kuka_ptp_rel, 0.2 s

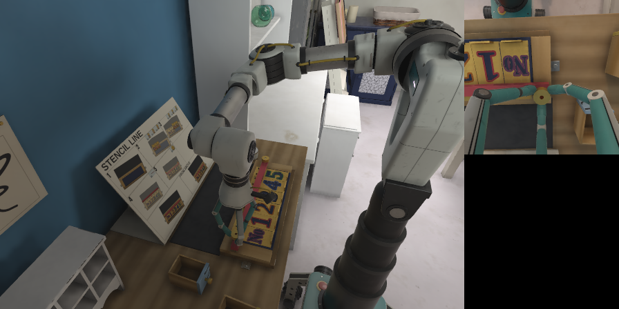R joints 81 -1 -98 89 -100 83 -152, 363 186 78, 0 -1 -100, 45 89 -1, 21, tips 0 -17 198, 14 9 199, -15 9 200. Torso joints 410. Base. Camera 176 634 716, 32 -73 -60, -92 -39 -2

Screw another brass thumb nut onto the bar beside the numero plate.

PTP_REL {A1 -0.06, A2 -0.07, A3 -0.03, A4 -0.13, A5 -0.04, A6 -0.04, A7 -0.05}
GRIP(6.6)
